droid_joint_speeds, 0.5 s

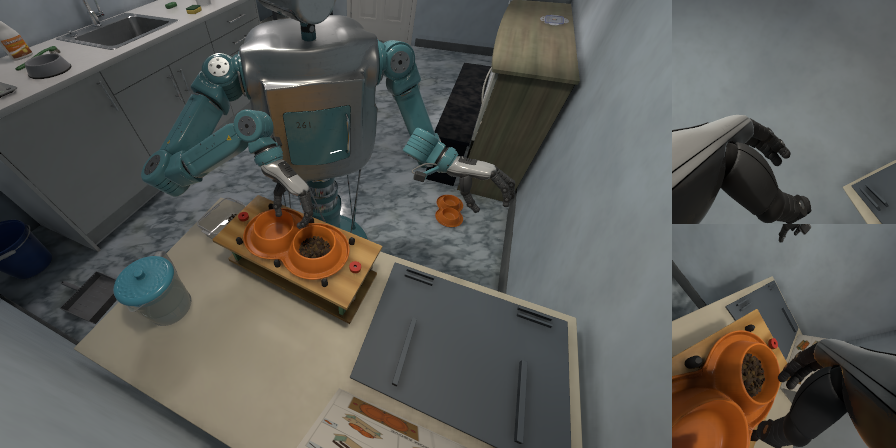R joints 65 37 -53 135 43 -94 18, 450 -113 234, 29 -23 -93, 63 77 1, 54, tips 15 12 124, 21 81 125, 4 81 125. L joints 24 25 -17 129 -39 -98 64, 512 369 240, 53 36 -77, -36 -72 -59, 52, tips 15 -13 124, 21 -80 125, 4 -80 125. Torso joints 279. Base. Camera 965 -73 787, -65 9 -76, 17 98 -3

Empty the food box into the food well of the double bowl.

[0.00, -0.01, 0.00, 0.00, 0.00, -0.01, 0.00, 0.44, 0.000, 0.000, 0.000, 0.000, 0.000, 0.000, 0.000, 0.000, 0.000, 0.00, 0.00, 0.00, 0.00, 0.00, 0.00, 0.00, 0.46, 0.000, 0.000, 0.000, 0.000, 0.000, 0.000, 0.000, 0.000, 0.000, 0.000, -0.042, 0.059, -0.188]
